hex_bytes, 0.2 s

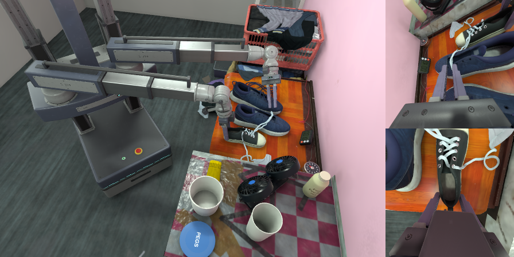R 157 880 642, 20 98 -6, -25 0 -97, 49. L 369 804 746, 8 66 -75, -89 39 25, 12. Camera 912, -1 80 61, 100 1 0

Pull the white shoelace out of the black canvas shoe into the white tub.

8007FF80080080080083C9798A09085A78FD6CCB99
